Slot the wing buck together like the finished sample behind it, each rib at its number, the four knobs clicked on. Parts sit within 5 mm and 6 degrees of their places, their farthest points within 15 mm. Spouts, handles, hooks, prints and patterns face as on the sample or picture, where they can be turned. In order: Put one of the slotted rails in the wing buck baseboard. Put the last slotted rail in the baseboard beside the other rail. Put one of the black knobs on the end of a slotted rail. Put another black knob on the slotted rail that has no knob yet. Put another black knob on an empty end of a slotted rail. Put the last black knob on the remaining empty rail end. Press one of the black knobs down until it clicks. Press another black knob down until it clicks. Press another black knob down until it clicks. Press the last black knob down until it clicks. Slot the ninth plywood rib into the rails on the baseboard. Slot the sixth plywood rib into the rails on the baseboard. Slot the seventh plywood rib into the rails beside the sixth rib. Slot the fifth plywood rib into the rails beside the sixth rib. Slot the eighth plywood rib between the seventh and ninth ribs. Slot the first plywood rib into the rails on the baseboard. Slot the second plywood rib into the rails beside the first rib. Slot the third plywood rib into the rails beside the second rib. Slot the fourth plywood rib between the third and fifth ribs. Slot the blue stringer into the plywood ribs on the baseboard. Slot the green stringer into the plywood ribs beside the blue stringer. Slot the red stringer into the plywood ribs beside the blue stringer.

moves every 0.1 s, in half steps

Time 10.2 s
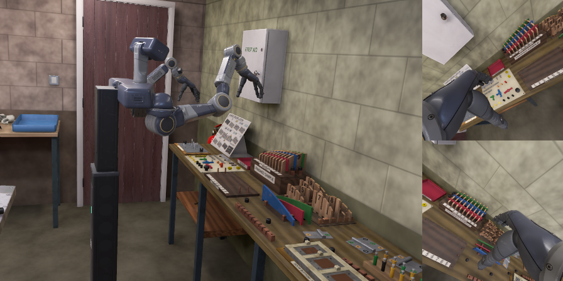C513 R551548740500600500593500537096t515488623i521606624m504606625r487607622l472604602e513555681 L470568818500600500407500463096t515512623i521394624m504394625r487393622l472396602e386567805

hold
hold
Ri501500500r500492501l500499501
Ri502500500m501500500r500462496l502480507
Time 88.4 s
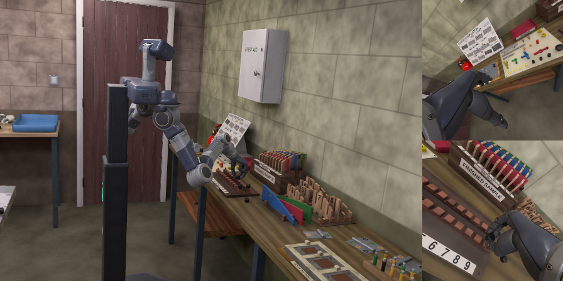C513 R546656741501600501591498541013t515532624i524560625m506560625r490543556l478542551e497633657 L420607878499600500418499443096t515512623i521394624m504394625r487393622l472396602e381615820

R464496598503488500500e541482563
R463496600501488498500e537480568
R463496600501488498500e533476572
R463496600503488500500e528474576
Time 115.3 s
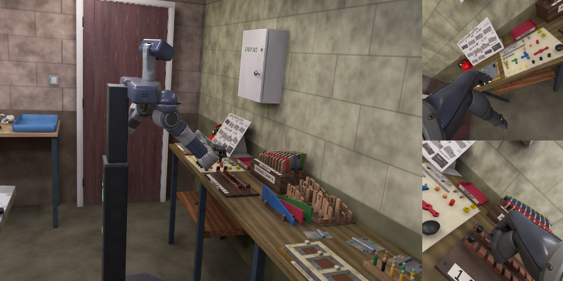C513 R525654799528594519578467552000t521544581i518547624m506544574r490541566l478539560e504623700 L420607878499600500418499443096t515512623i521394624m504394625r487393622l472396602e381615820

R536496395500508500500e509530412
R535496394500506500500e498530409
R533498395500506500500e488528409
R535498396500506500500e480526410
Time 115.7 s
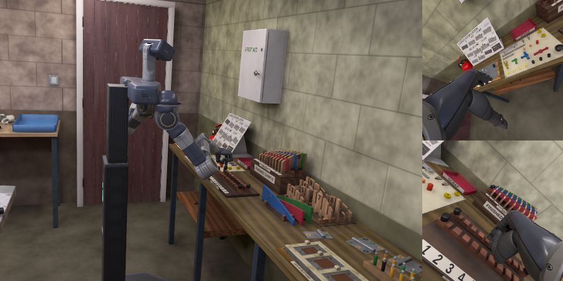C513 R533654776529594518581466548000t521544581i518547624m506544574r490541566l478539560e504630679 L420607877499600500418499443096t515512623i521394624m504394625r487393622l472396602e381615820

R535498396497508500500e470524413
R536498395497508500500e465520416
R536498395500506500500e461514416
R536498395500506500500e458510416
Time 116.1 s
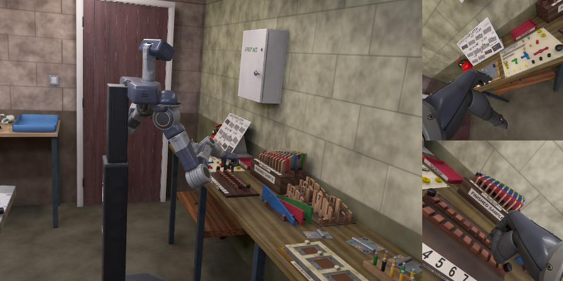C513 R541653753530594516583466544000t521544581i518547624m506544574r490541566l478539560e496635659 L420607878499600500418499443096t515512623i521394624m504394625r487393622l472396602e381615820

R536498395500508500500e459502422
R535502396500508500500e459496425
R530512410499506502500
R524522428499504502500
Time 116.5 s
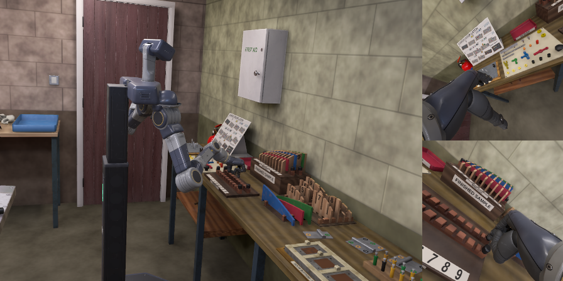C513 R548655733530594515585467540000t521544581i518547624m506544574r490541566l478539560e487634643 L420607877499600500418499443096t515512623i521394624m504394625r487393622l472396602e381615820

R515528456
R506528482498502499500
R501518496
hold
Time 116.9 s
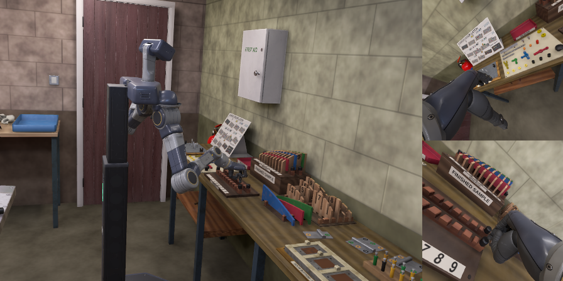C513 R549660729530594514585467540000t521544581i518547624m506544574r490541566l478539560e482635639 L420607878499600500418499443096t515512623i521394624m504394625r487393622l472396602e381615820

hold
R498498496
hold
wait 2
R498508499
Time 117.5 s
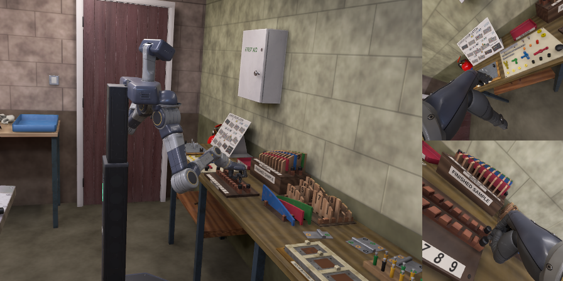C513 R549660729531594514586467540000t521544581i518547624m506544574r490541566l478539560e482635639 L420607878499600500418499443096t515512623i521394624m504394625r487393622l472396602e381615820

R498514499
R498518496
R496520495
R493524492
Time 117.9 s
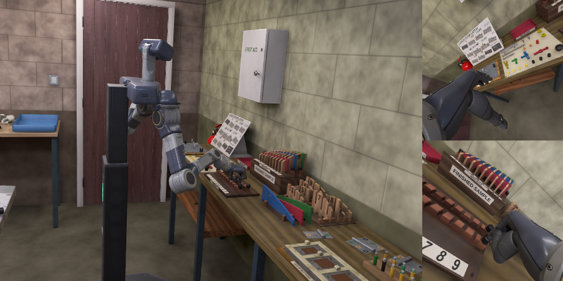C513 R549662729531594515585465540000t521544581i517549625m506544574r490541566l478539560e480635639 L420607878499600500418499443096t515512623i521394624m504394625r487393622l472396602e381615820

R493530492
R495538494i500499500
R498546493i500497499
R499552492i500495499
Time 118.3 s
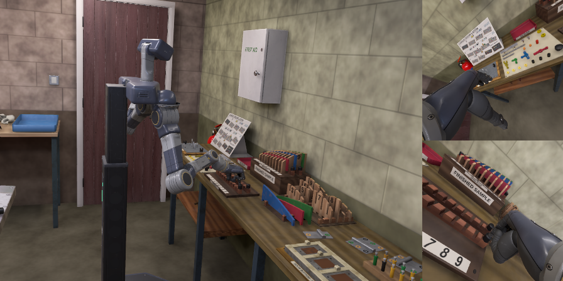C513 R547663729534593517584462539000t521544581i516556627m506544574r490541566l478539560e478636638 L419607877500600500418500443096t515512623i521394624m504394625r487393622l472396602e381615820

R500558493
R505558494i502489497
R509554494i502486496
R512540497i502485495
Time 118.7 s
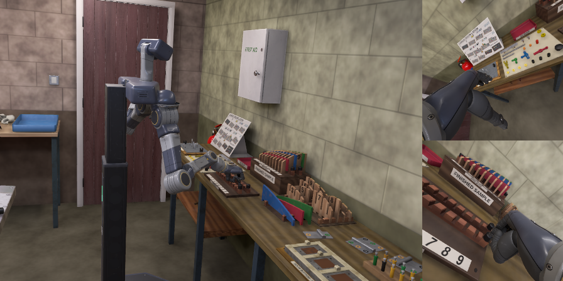C513 R547663729535592517584461539000t521544581i516556627m506544574r490541566l478539560e476636637 L419607877500600500418500443096t515512623i521394624m504394625r487393622l472396602e382615820

R514524498i503484495
R514506501494502511500e527494508
R512488501i502487495
R504478501
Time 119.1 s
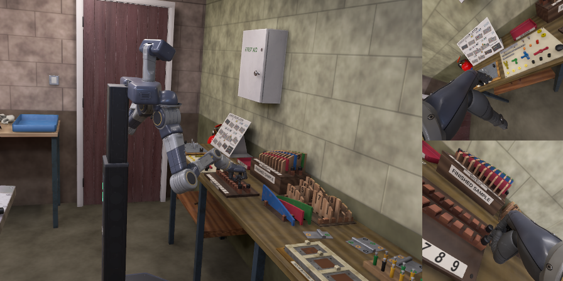C513 R550661729530594515586466539000t521543581i518542623m506544574r490541566l478539560e481635639 L421607878499600500418499443096t515512623i521394624m504394625r487393622l472396602e381615820

R498472499i500498499
R495480496i499505502
Ri499506502
hold
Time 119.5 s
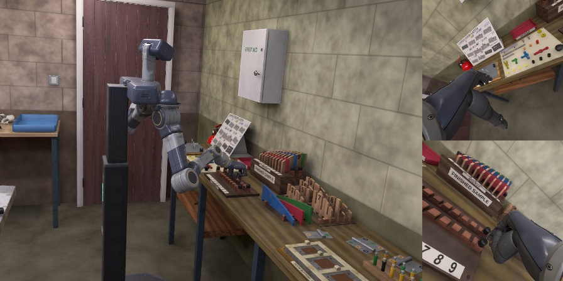C513 R549658729530594514586467539000t521544581i518546624m506544574r490541566l478539560e483634639 L420607878499600500418499443096t515512623i521394624m504394625r487393622l472396602e381615820

Ri500502501
hold
hold
hold
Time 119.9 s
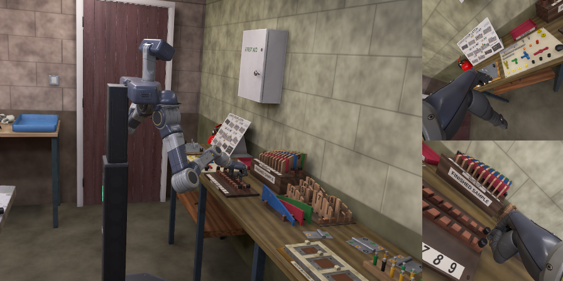C513 R549658729530594514586467539000t521544581i518547624m506544574r490541566l478539560e483634639 L420607878499600500418499443096t515512623i521394624m504394625r487393622l472396602e381615820

R515502504
R530504510
R540506513
R545506513
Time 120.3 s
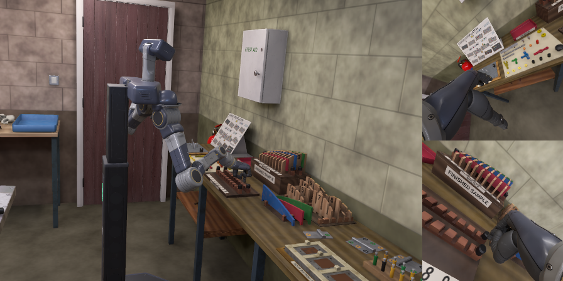C513 R557659732530594514586467539000t521544581i518547624m506544574r490541566l478539560e487634642 L420607878499600500418499443096t515512623i521394624m504394625r487393622l472396602e381615820

R536504512
R522502507
R509500502
R501498498
